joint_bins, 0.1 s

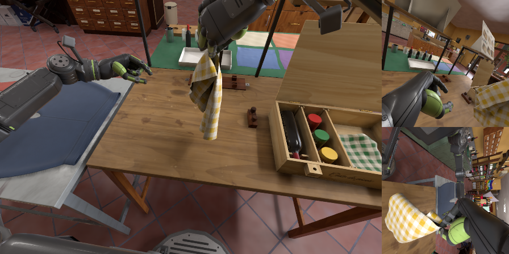R joints 105 27 -72 90 118 -73 -73, 466 21 353, 51 27 -82, -61 78 -12, 0, tips 13 31 123, 18 43 123, 6 45 62, -10 43 56, -22 42 51. L joints 57 62 -51 85 137 -47 2, 546 224 224, -11 -90 -41, -97 19 -14, 12, tips 15 -28 124, 16 -66 125, 6 -44 74, -10 -40 66, -21 -39 59. Torso joints 369. Base. Head 8 50. Camera 99 13 534, 63 9 -77, 14 -99 0

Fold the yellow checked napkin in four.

132 127 126 129 123 131 140 0 128 128 128 128 128 128 128 128 128 128 128 128 128 128 128 122 129 132 135 131 138 125 33 128 128 128 128 128 128 128 128 128 128 128 128 128 128 128 128 128 128 128 128 128
